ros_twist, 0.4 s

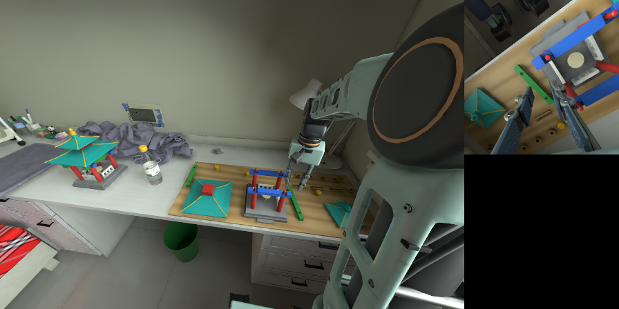R 444 -23 153, -1 0 -100, 31 95 0, 33. Base. Camera 6 148 589, 79 12 -59, 15 -99 0

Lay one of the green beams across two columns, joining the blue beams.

twist: {linear: {x: 0.026, y: -0.054, z: -0.130}, angular: {x: 0.01, y: 0.00, z: 0.72}}
gripper: {position: 0.033}
cmd_vel: {linear: {x: 0.000, y: 0.000}, angular: {z: 0.000}}
